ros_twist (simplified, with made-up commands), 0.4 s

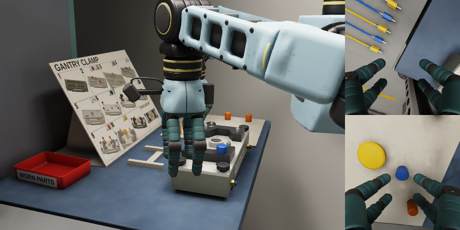R 407 -362 37, 0 -7 -100, 100 5 0, 35, tips 19 -26 131, 19 25 131, -19 26 131, -19 -26 131. L 327 317 148, 0 0 -100, 34 -94 0, 52, tips 18 34 131, 19 -34 131, -19 -34 131, -19 34 131. Base. Camera 225 847 370, 21 -94 -26, -98 -22 0

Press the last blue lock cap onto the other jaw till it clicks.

right_twist: {linear: {x: -0.001, y: -0.001, z: -0.027}, angular: {x: 0.00, y: 0.00, z: 0.02}}
right_gripper: {position: 0.035}
right_thumb: {thumb_x: 0.000, thumb_y: 0.000, thumb_z: 0.000}
right_index: {index_x: 0.000, index_y: 0.000, index_z: 0.000}
right_middle: {middle_x: 0.000, middle_y: 0.000, middle_z: 0.000}
right_ring: {ring_x: 0.000, ring_y: 0.000, ring_z: 0.000}
left_twist: {linear: {x: 0.000, y: 0.000, z: 0.000}, angular: {x: 0.00, y: 0.00, z: 0.00}}
left_gripper: {position: 0.052}
left_thumb: {thumb_x: 0.000, thumb_y: 0.000, thumb_z: 0.000}
left_index: {index_x: 0.000, index_y: 0.000, index_z: 0.000}
left_middle: {middle_x: 0.000, middle_y: 0.000, middle_z: 0.000}
left_ring: {ring_x: 0.000, ring_y: 0.000, ring_z: 0.000}
cmd_vel: {linear: {x: 0.000, y: 0.000}, angular: {z: 0.000}}
